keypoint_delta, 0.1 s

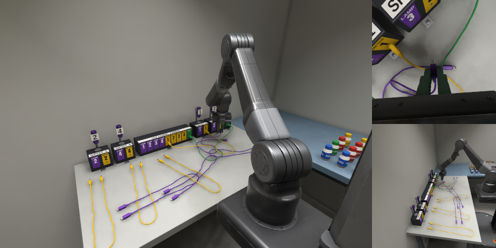R 209 511 1051, 2 98 20, 100 0 -8, 11. Base. Camera 585, -1 40 91, 100 2 0

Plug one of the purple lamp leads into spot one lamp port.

R475500494497501494475501507 B500500500
